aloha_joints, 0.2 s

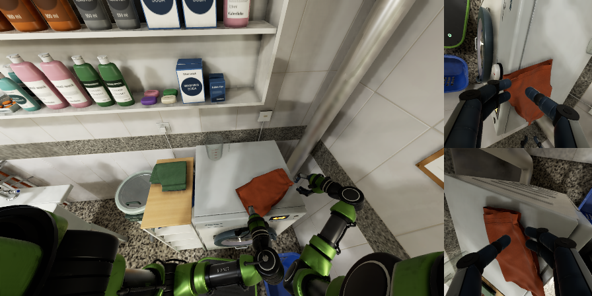R joints 39 2 109 63 -83 121, 519 -364 956, 37 31 -88, -76 -44 -47, 22, tips 0 -20 145, 12 19 147, -12 19 147. L joints -78 -2 113 -72 -95 -102, 332 -111 963, 53 -1 -85, 82 27 51, 22, tips 0 20 145, 12 -19 146, -12 -19 146. Torso joints 662. Base. Head 5 48. Camera 111 5 1666, 66 6 -74, 9 -100 0
[-1.360, -0.037, 1.979, -1.255, -1.660, -1.774, 0.18, 0.000, 0.020, 0.145, 0.012, -0.019, 0.146, -0.012, -0.019, 0.146, 0.674, 0.041, 1.900, 1.103, -1.444, 2.107, 0.18, 0.000, -0.020, 0.145, 0.012, 0.019, 0.147, -0.012, 0.019, 0.147, 0.662, 0.000, 0.000, 0.000, 0.086, 0.839]

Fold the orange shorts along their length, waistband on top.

[-1.359, -0.037, 1.990, -1.247, -1.667, -1.787, 0.18, 0.000, 0.020, 0.145, 0.012, -0.019, 0.147, -0.012, -0.019, 0.146, 0.674, 0.048, 1.904, 1.096, -1.455, 2.120, 0.18, 0.000, -0.021, 0.145, 0.012, 0.020, 0.147, -0.012, 0.019, 0.147, 0.662, 0.000, 0.000, 0.000, 0.085, 0.839]
